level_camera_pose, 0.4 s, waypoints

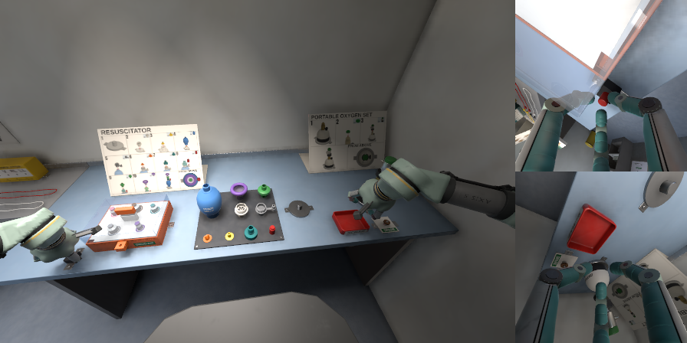R 358 473 413, 15 87 48, -19 -45 87, 31, tips 0 -24 147, 20 12 146, -20 12 147. L -620 582 293, -45 87 19, 80 49 -35, 23, tips 0 20 146, 17 -10 145, -17 -9 146. Base. Camera 619, 0 63 77, 100 0 0
R590618353515587548481455587031t500500500i500500500m500500500 L345645323455587519580549465023t500500500i500500500m500500500 B500500500

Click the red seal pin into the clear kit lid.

R590618353515586548481455587031m501500500 L345646323455587520580549465026t500502501i501499501m499499501
